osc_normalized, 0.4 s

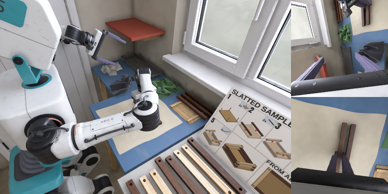R 496 -55 773, 0 0 -100, 100 0 0, 17. L 478 201 1047, 82 0 -57, -57 0 -82, 128. Base. Camera 147 -648 1452, 40 66 -63, 85 -52 -1

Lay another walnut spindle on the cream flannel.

[0.000, 0.000, 0.000, 0.000, 0.000, 0.000, 0.50, 0.000, 0.000, 0.000, 0.000, 0.000, 0.000, -1.00, 0.000, 0.000, 0.000]
